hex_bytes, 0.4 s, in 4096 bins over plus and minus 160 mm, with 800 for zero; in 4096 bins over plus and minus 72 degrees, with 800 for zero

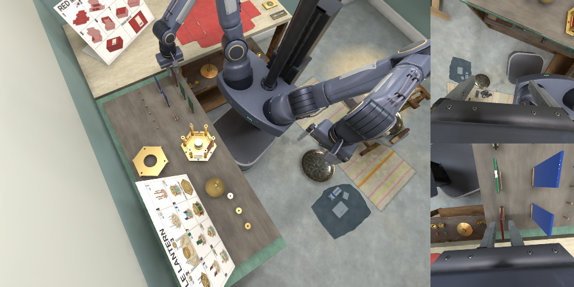R -164 803 650, 0 100 0, -87 0 -50, 25. L 363 603 198, 0 100 0, -71 0 71, 110. Base. Camera 908, 5 94 33, 100 -5 0

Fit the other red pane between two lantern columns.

80380281C800800800FFF800800800800800800000800800800
